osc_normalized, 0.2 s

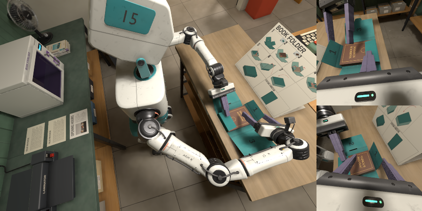R 588 -186 975, 1 75 -66, 96 -18 -20, 99. L 467 -145 945, 17 -76 -62, -98 -21 -1, 0. Base. Camera 155 -404 1746, -8 43 -90, 98 -11 -14

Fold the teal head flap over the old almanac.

[-0.132, -0.080, 0.023, 0.036, -0.109, 0.281, -0.55, 0.000, 0.000, 0.000, 0.000, 0.000, 0.000, 1.00, 0.000, 0.000, 0.000]
